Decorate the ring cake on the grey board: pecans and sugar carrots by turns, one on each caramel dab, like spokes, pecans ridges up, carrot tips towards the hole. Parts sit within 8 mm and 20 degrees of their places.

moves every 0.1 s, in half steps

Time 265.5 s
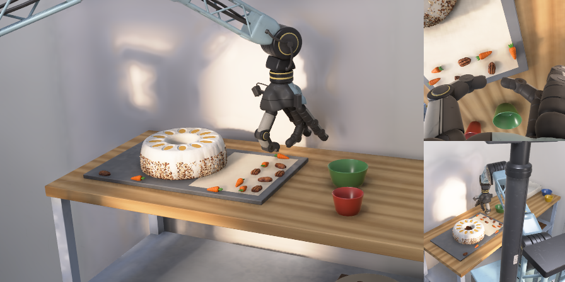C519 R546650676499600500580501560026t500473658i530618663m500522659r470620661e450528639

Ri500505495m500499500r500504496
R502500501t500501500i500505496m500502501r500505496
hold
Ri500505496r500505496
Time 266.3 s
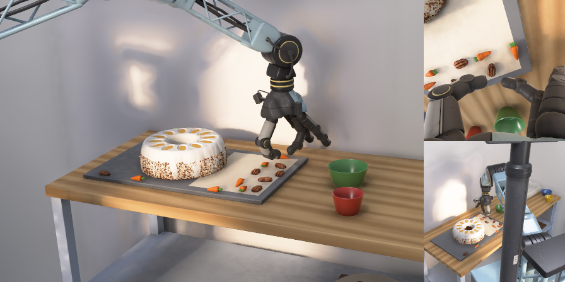C519 R545656675500600500581500558026t500474658i530621660m500524660r470624657e451531639

R493540497i500503497
R494536498i500503497
R497528497i500501499
R499522497
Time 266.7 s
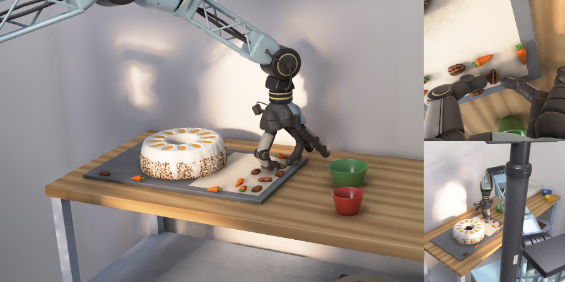C519 R544662675500600500581500558026t500474658i530625657m500523660r470625657e452534639

R500516500
hold
Rm500500501
hold
Ri500499501m500499500
R498510499t500501500i500495505m500498500r500495504
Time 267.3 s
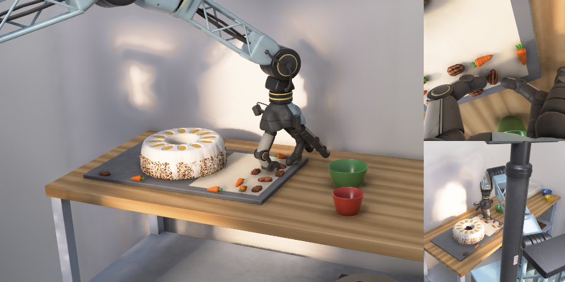C519 R544663675500600500581500558026t500474657i530625657m500523659r470624657e452535639

R498502499i500493506r500493506
R498496499i500493506r500493506
Rt500501500i500495504r500492506
R500498500t500502500i500496503m500499500
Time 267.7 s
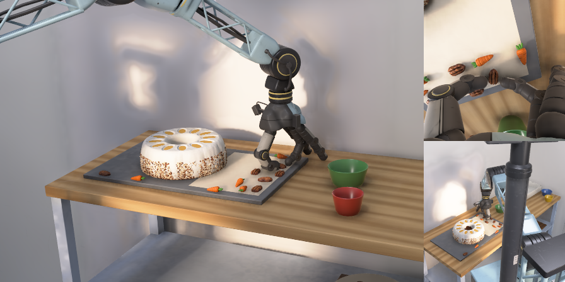C519 R544662675500600500581500558024t500474657i530617663m500522659r470615665e452534639

Ri500497502m500499500r500495503
Rt500502501i500508493m500499501r500510492
Rt500504501m500496501r500512491
Rt500504501
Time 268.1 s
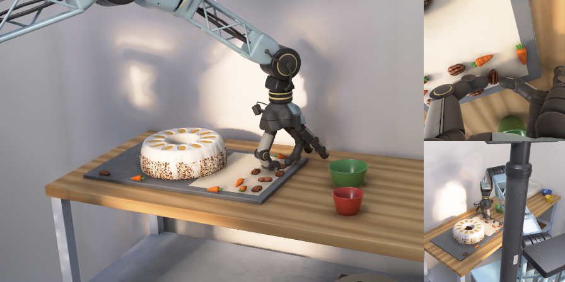C519 R544662675500600500581500558019t500477658i530623659m500519660r470623658e452534639

Rt500504500m500495500
Rt500504500m500495500
Rt500504500m500495500
Rt500500499i500499501m500498499r500499501
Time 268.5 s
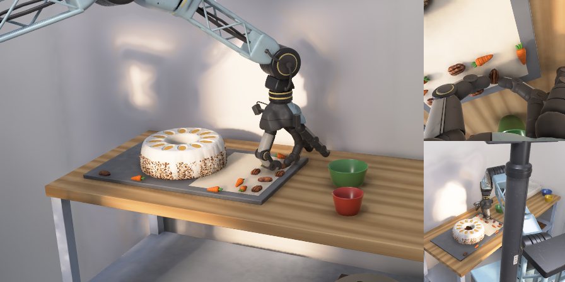C519 R544662675500600500581500558013t500480659i530624657m500516661r470625657e452534639

Ri500494505m500498498r500496503
R500498500t500500498i500493506r500494505
R500492500t500503499i500492506m500496499
R497478501i500492506m500497499r500492506
